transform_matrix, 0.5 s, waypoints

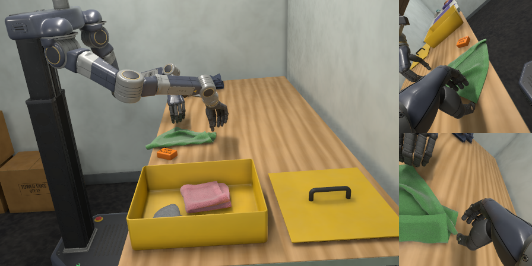R 611 -82 69, 0 0 -100, 31 95 0, 32, tips 15 23 124, 21 70 125, 4 70 125, -13 70 122, -28 73 109. L 424 87 54, 0 -5 -100, -14 99 -5, 42, tips 15 -19 125, 21 -76 125, 4 -76 126, -12 -76 121, -28 -78 109. Base. Camera 609 -1552 639, -4 93 -38, 100 1 -8
right matrix: -0.951 0.311 0.003 0.611 0.311 0.951 0.002 -0.082 -0.002 0.003 -1.000 0.069; gripper: 0.032; thumb: 0.015 0.023 0.124; index: 0.021 0.070 0.125; middle: 0.004 0.070 0.125; ring: -0.013 0.070 0.122; little: -0.028 0.073 0.109
left matrix: -0.991 -0.136 0.003 0.424 -0.136 0.989 -0.053 0.087 0.004 -0.053 -0.999 0.054; gripper: 0.042; thumb: 0.015 -0.019 0.125; index: 0.021 -0.076 0.125; middle: 0.004 -0.076 0.126; ring: -0.012 -0.076 0.121; little: -0.028 -0.078 0.109
base: 0.000 0.000 0.000

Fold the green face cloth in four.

right matrix: -0.925 0.379 0.018 0.608 0.380 0.924 0.037 -0.085 -0.002 0.041 -0.999 0.035; gripper: 0.033; thumb: 0.015 0.023 0.125; index: 0.021 0.071 0.126; little: -0.028 0.074 0.109
left matrix: -0.997 -0.081 0.002 0.425 -0.081 0.995 -0.055 0.093 0.003 -0.055 -0.998 0.015; thumb: 0.015 -0.018 0.125; middle: 0.004 -0.076 0.125; little: -0.028 -0.077 0.109
